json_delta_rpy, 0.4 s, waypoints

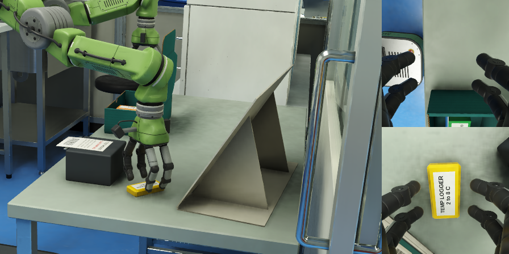R 613 -381 830, -1 0 -100, -76 65 1, 57, tips 18 -36 146, 18 37 146, -18 37 147, -18 -37 146. L 387 359 920, 0 0 -100, 100 6 0, 71, tips 18 43 146, 18 -43 147, -18 -43 147, -18 43 147. Base. Camera 954 -1628 1342, -19 94 -29, 98 21 6

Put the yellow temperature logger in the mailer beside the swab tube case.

{"right": {"position": {"x": 0.0, "y": 0.0, "z": -14.5}, "rotation": {"roll": -0.1, "pitch": -0.4, "yaw": -0.1}, "grip": 0.46, "thumb": {"thumb_x": 0.0, "thumb_y": -0.2, "thumb_z": 0.0}, "index": {"index_x": 0.0, "index_y": 0.3, "index_z": 0.0}, "middle": {"middle_x": 0.0, "middle_y": 0.4, "middle_z": 0.0}, "ring": {"ring_x": 0.0, "ring_y": -0.3, "ring_z": 0.0}}, "left": {"position": {"x": -0.6, "y": 0.3, "z": -0.1}, "rotation": {"roll": 0.1, "pitch": -0.3, "yaw": -0.5}, "thumb": {"thumb_x": 0.0, "thumb_y": 0.2, "thumb_z": 0.0}, "index": {"index_x": 0.0, "index_y": -0.3, "index_z": 0.0}, "middle": {"middle_x": 0.0, "middle_y": -0.3, "middle_z": 0.0}, "ring": {"ring_x": 0.0, "ring_y": 0.1, "ring_z": 0.0}}, "base": {"forward": -0.3, "left": -0.2, "turn_left": 0.0}}
